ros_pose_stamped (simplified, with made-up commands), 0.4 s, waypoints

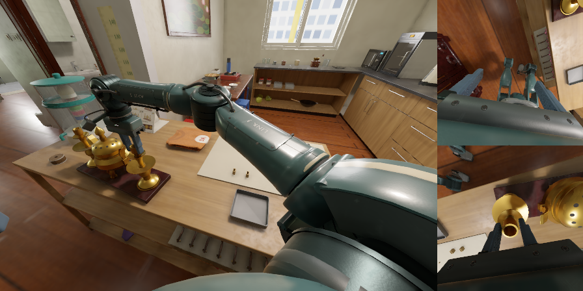R 608 -63 204, 0 0 -100, 84 55 0, 37. L 314 160 355, 0 0 -100, 0 -100 0, 110. Base. Head -37 36. Camera 99 -53 519, 65 -49 -59, -60 -80 0
right_pose: {position: {x: 0.6081, y: -0.0628, z: 0.2043}, orientation: {x: -0.475, y: -0.880, z: 0.001, w: 0.000}}
right_gripper: {position: 0.0365}
left_pose: {position: {x: 0.3143, y: 0.1597, z: 0.3551}, orientation: {x: 1.000, y: 0.001, z: 0.000, w: 0.000}}
left_gripper: {position: 0.1100}
base: {forward: 0.0000, left: 0.0000, turn_left: 0.000}
head: {pan: -0.646, tilt: 0.629}

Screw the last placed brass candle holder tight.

right_pose: {position: {x: 0.6082, y: -0.0627, z: 0.2044}, orientation: {x: -0.430, y: -0.903, z: 0.001, w: 0.000}}
left_pose: {position: {x: 0.3142, y: 0.1596, z: 0.3551}, orientation: {x: 1.000, y: 0.001, z: 0.000, w: 0.000}}
base: {forward: 0.0000, left: 0.0001, turn_left: 0.000}
head: {pan: -0.644, tilt: 0.629}
